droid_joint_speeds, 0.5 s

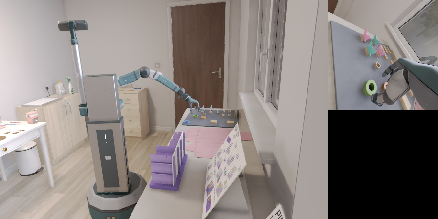R joints 81 64 64 9 -12, 181 -747 65, -11 -13 -99, 31 -95 9, 36, tips 15 11 124, 15 82 126, 7 43 74. Torso joints 649. Base. Camera -1813 -573 669, 96 5 -28, 4 -100 -5

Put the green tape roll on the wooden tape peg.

[0.00, 0.13, -0.06, -0.08, 0.00, 0.62, 0.000, 0.000, 0.000, 0.000, 0.000, 0.000, 0.000, 0.000, 0.000, 0.000, 0.000, 0.000, 0.000]
